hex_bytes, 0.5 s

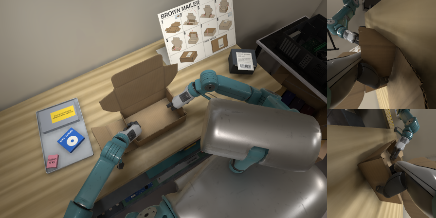R 44 878 520, -23 91 35, -84 0 -55, 5, tips 14 38 123, 21 58 124, 4 57 123. L -169 889 406, -38 71 59, -84 0 -54, 2, tips 15 -35 124, 21 -52 126, 4 -53 125. Base. Camera 913, -1 87 49, 100 1 0

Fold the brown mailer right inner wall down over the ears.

800800800800800800FFF8157D88087F481680C7FC82880D7B98017CC803A9F8308BE8019068077F96DC80280D6E4808800800800
